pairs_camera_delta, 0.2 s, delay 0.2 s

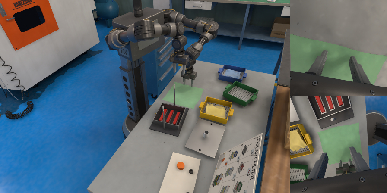R 227 -167 1366, 10 76 64, -87 -25 43, 52. L 345 -99 1648, 9 76 64, 87 26 -43, 52. Base. Camera 1041, -9 -76 -64

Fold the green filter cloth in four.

R: position x=+0 y=+0 z=+0 | L: position x=+1 y=+10 z=+9 rotation rx=-0.1 ry=+0.0 rz=+0.0 | base forward=+0 left=+0 turn_left=+0.0
